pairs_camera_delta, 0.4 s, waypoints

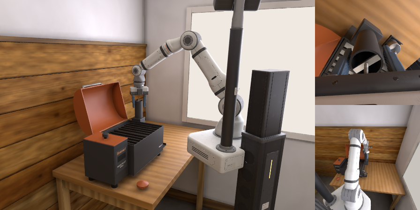R -118 4 1485, -1 97 24, 97 -5 25, 58. Base. Camera 631, 2 -97 -23

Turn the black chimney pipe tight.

position x=+0 y=+0 z=+0 rotation rx=-0.2 ry=-0.6 rz=-0.4 grip=-18 | base forward=+0 left=+0 turn_left=+0.0
